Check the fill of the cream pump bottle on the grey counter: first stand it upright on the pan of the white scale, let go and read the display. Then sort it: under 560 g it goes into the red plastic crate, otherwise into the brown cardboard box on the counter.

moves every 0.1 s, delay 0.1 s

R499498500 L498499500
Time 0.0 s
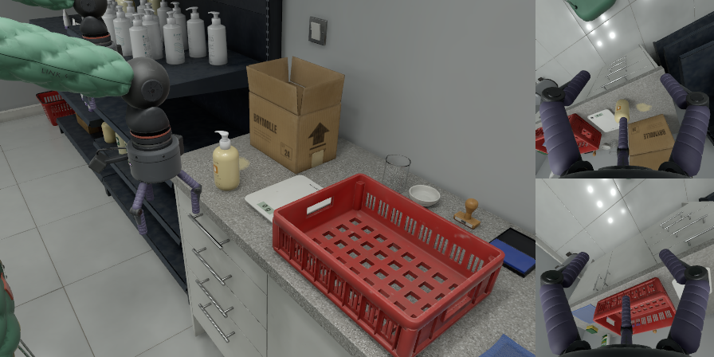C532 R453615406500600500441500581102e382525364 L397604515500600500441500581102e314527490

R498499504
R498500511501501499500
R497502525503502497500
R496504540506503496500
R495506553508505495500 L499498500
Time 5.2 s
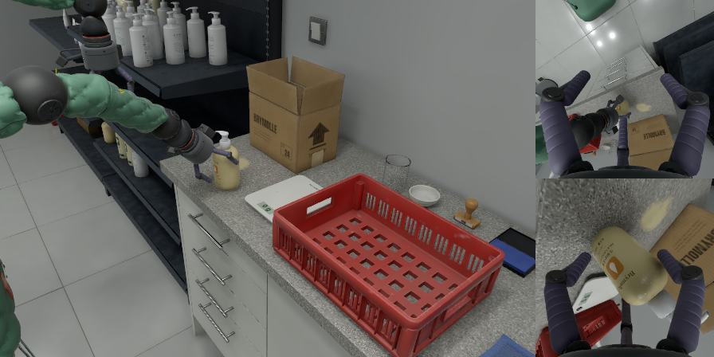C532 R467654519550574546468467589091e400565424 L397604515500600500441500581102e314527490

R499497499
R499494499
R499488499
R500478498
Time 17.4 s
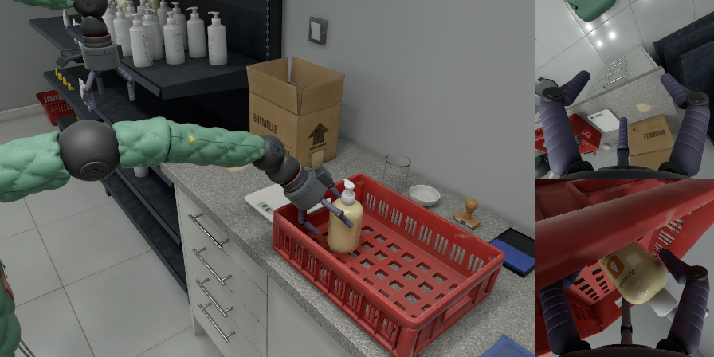C532 R541650449567574503533466588102e426582406 L397603515500600500441500581102e314527490

R488457499
R480448499
R471446498
R462448498
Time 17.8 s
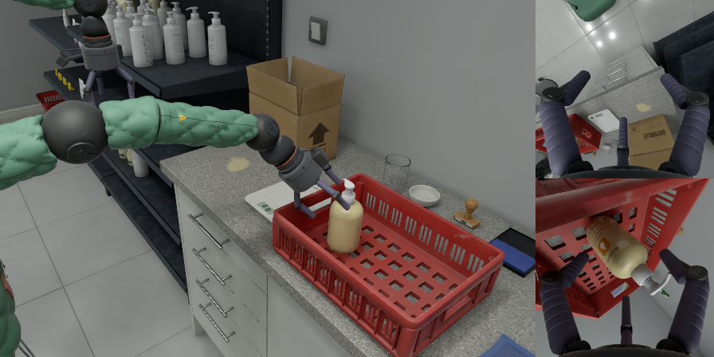C532 R537636449568574503533466588102e423572404 L397603515500600500441500581102e314527490

R458451498
R456455497
R458460498
R466469498
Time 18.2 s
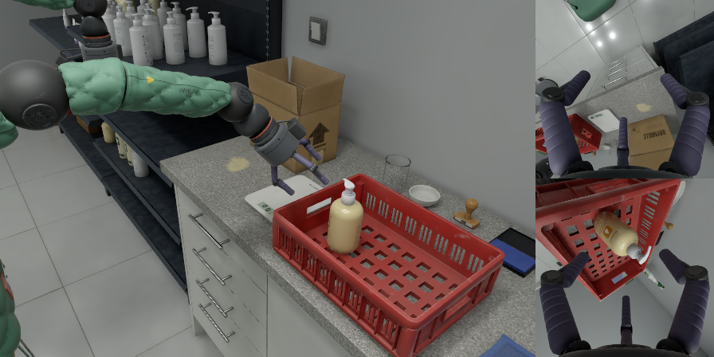C532 R523620449568573503533466588102e414555398 L397603515500600500441500581102e314527490

R476478499
R487488499
hold
hold
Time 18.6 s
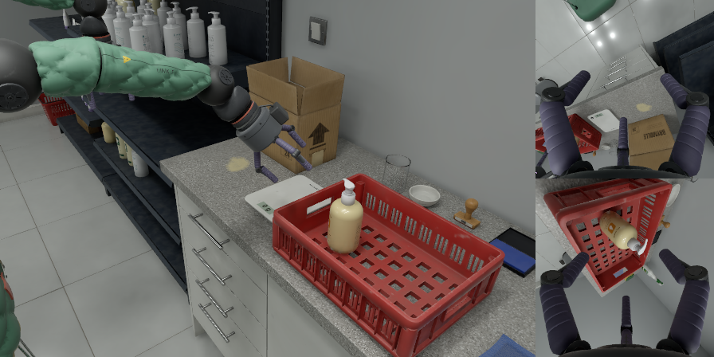C532 R516613449568574503533466588102e408547395 L397603515500600500441500581102e314527490

hold
hold
hold
hold
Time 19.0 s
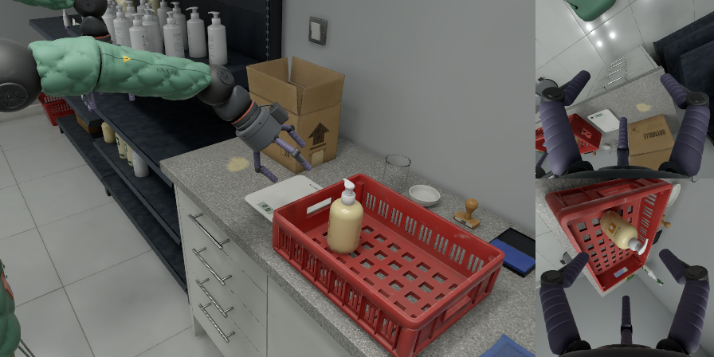C532 R516613449567574503533466588102e407547394 L397603515500600500441500581102e314527490

hold
hold
hold
hold
